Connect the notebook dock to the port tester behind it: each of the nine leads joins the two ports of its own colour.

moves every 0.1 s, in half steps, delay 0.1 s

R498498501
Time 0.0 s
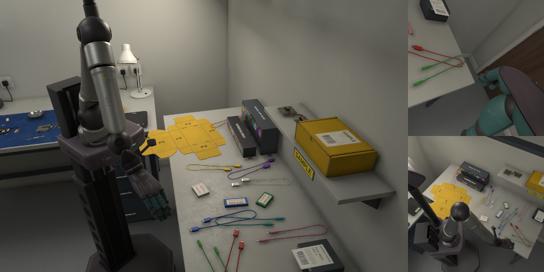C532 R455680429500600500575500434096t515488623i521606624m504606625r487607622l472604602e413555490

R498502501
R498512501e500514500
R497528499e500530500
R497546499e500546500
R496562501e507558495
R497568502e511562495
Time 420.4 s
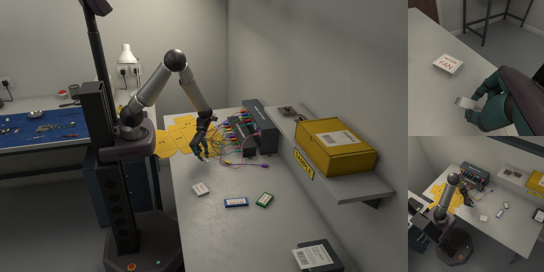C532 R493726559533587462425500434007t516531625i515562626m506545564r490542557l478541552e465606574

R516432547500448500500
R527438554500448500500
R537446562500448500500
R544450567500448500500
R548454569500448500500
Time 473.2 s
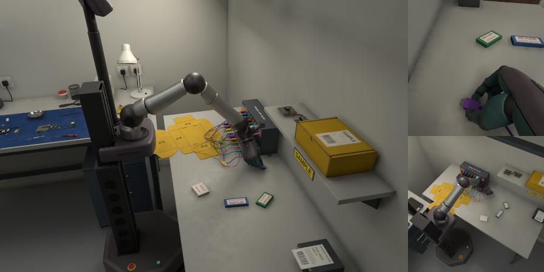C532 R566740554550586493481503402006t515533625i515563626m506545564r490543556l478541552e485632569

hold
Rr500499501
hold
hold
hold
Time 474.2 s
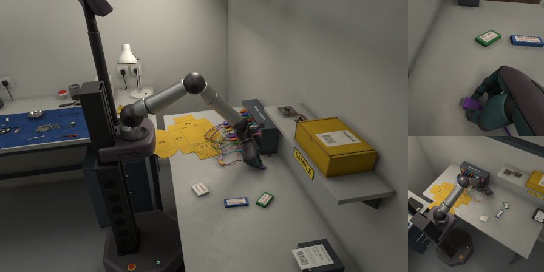C532 R565740554550586493481503402007t515533624i516563625m506545564r490542557l478541552e485632569

hold
hold
Rt501509498i500492498
Rt500504499i500497499
Rt500499500i500501500
Rt500497500i501503500
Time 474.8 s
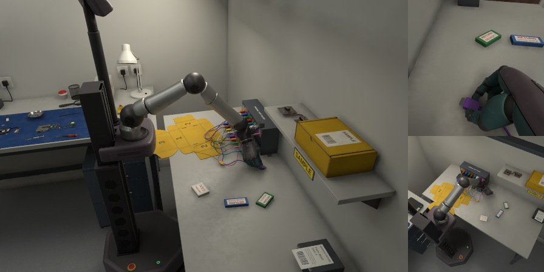C532 R565740554550586493481503402007t515532625i515564625m506545564r490542557l478541552e485632569

Rt500495500i500504500
Rt500493500i500505500m500499503r500500502l500499502
Rt500495500i500503500m500499507r500500504l501498503
Rt500498500i499501500m500499507r500499503l500498505
Rm500500506r500499502
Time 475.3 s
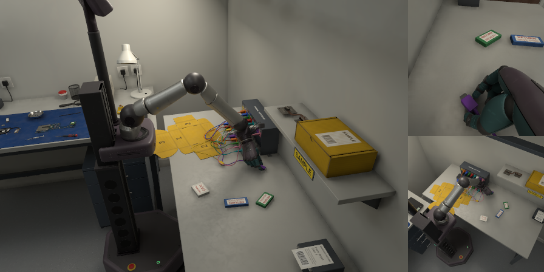C532 R565741554550586493481503402017t515525625i516569626m506544569r490542560l479540554e485632569

R497500499m500500502r500500502l500500504
R494502499498500501500m500500502r500500502l501500502
R490504500m500500502r500500502l501500502
R489506498r500500502
R489506498498500501500r500500502l500500501
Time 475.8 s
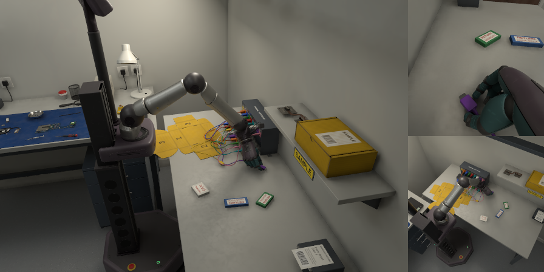C532 R565741554550586492481502402016t515525625i515568625m506544573r490541563l479539559e485632570

R492506498
Rr500499501
Ri499502500r500499501
Rt499500499
Rt498501499
Rt498500499i499503500
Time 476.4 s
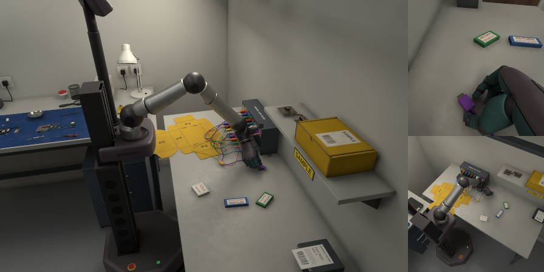C532 R564741554550586492481501402016t516525624i516567625m506544574r490540566l479539559e485632570

R497502499500502500500t498500500i498504501
R497498499i498503501
R500496500498510501500t500501500i499500500m500500499l500500499
R506494501495522503500t500502500i500498500m500500498r500500498l500500498
R509494503492528503500t500499500i500501500m500500501r500500501l501500500
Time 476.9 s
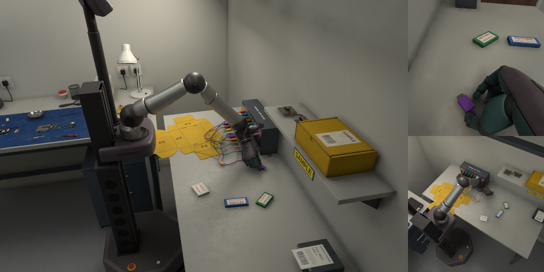C532 R564741554549587490479501402015t515526624i515568625m506544573r490540566l478539559e485632570

R511494505492530503500t500499500i500501500m500500501r500500501l500500501
R507498503494522502500
hold
hold
hold
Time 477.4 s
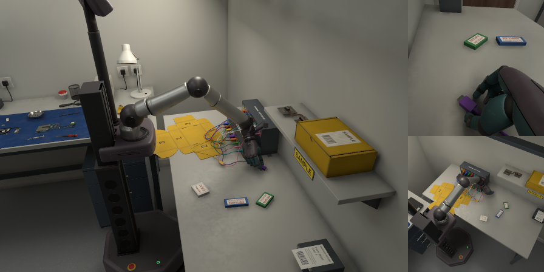C532 R566740554545587479464496407016t515525624i515568625m507544574r490540566l478539560e488638573

R497500499
Rt500501500i500498500
Rt500504500i500496500
Ri500496500
Rt500504500i500496500
Rt500503500i500496500
Rt500503500i500496500
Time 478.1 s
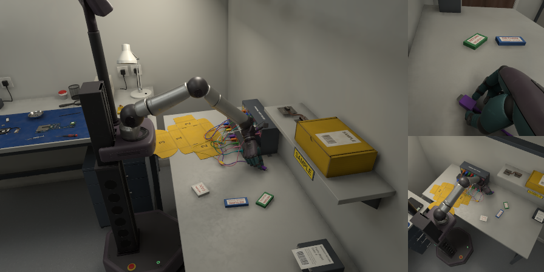C532 R566740554545587479464496407011t515529624i515565625m507544574r490540566l478539560e488638573

Rt501500500i500499500
Rt500501499i500498499m500500499r500500498l501500499
Rt501504499i501496499m500500498l501500498
Rm500500497r500500497
R499502498t500504500l500501498
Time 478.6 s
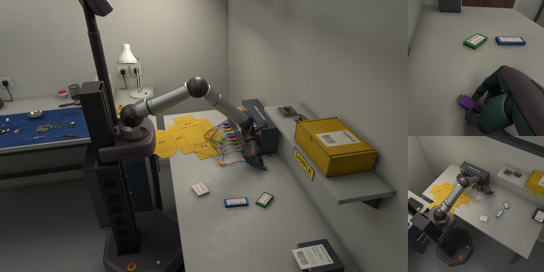C532 R566740554545587479464496407009t515529624i515563625m507544573r490540565l479539559e488638573

Rt500503500
R499504498m500500499
R499504498
R499506498
hold
hold
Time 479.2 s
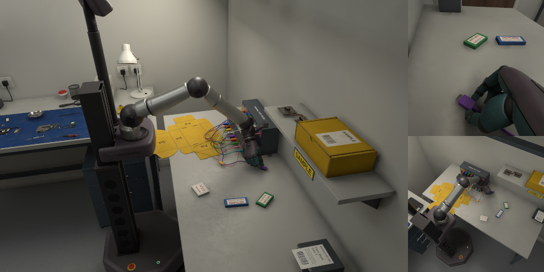C532 R566740554546586479464496407009t515530624i516563626m507544571r490540563l479540557e488639573

R499502498
R499500498500498500500t500504499i500496499m500500499r500501499l500500499
R502498496500488500500
R505496494500478500500m500500498r500501498
R506496491500470500500
R508496490500466500500
R510496490500464500500e488474494
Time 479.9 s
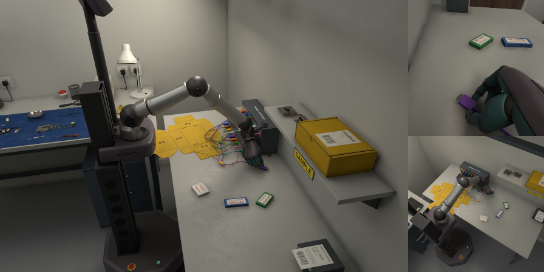C532 R567740554547587483472497404009t515530624i515563625m507544569r490542561l478540556e487636572

R510498490500462500500
R510498490500462500500
R510498490500462500500
R509498492500468500500
R507498493500472500500
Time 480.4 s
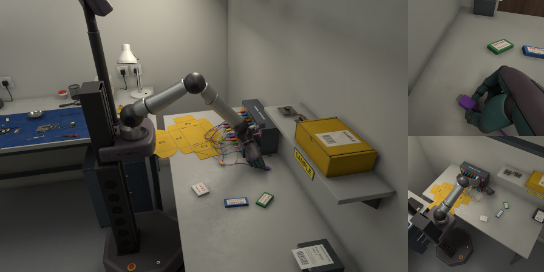C532 R569740552550587495497496400009t515530624i515563625m507544569r490542561l478540556e485632570

hold
Rt500503499l500500499
Rt500501500i500499500l500500499
Rt500499500i500501500l500500501
Rt500497500i500503500l500500501
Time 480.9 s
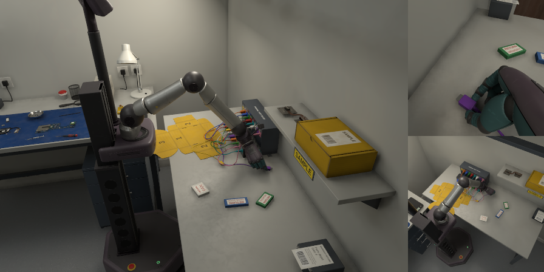C532 R570740552550587501509496400009t515529624i515563626m507544569r490542561l478540555e484630569

Rt500495500i500505500
hold
Rt500498500i500504500m500500502r500500502l500500501
Ri500502500r500499503l500500502
Rr500498503
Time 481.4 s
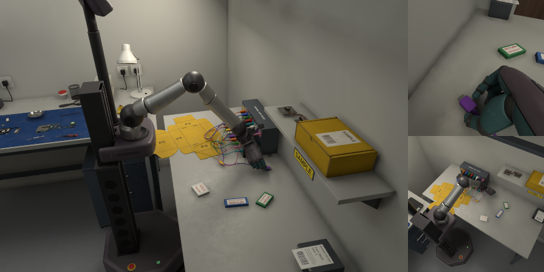C532 R570740552550587501509496400017t515525624i515569626m507544570r490541562l478540556e484630569

R500498500500506500500m500500502r500499503
R500500500502514499500l501500501
R503500501502524499500m499500502l501499502
R503502501502532499500m499500502l501500501
R503502501500536500500l500499501
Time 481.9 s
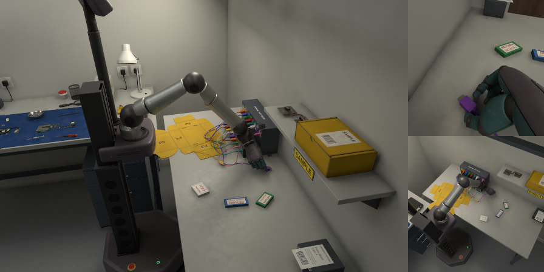C532 R571740552550587498501497400017t515525624i515569626m506544572r490540565l479539559e485631569

R504502502500536500500m500500502
R501504502500532500500
R503504501500528500500
hold
hold
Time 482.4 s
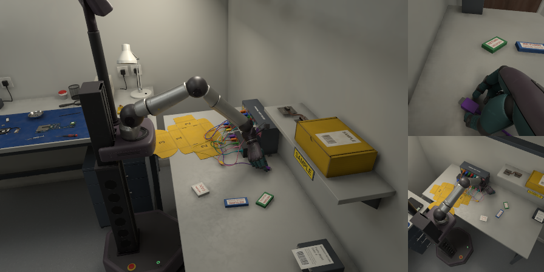C532 R572740552549586487479497402017t515525624i515569626m506544574r490540565l479539560e488637571

R500504500500504500500
hold
hold
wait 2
R497502499501502494500t499498501
R494500499502506489500
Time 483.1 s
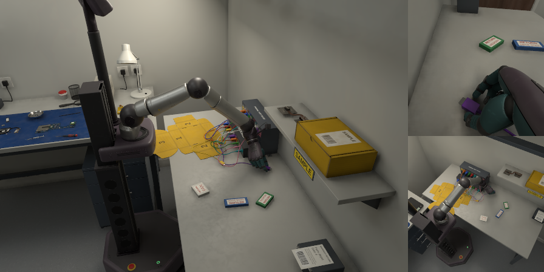C532 R572741552548586486476497403016t516526624i515569626m506544574r490540565l479539560e488638571

R494500502503510483500
R492500503504512481500
R492502506
R493502505500506490500t499498500
R495502503
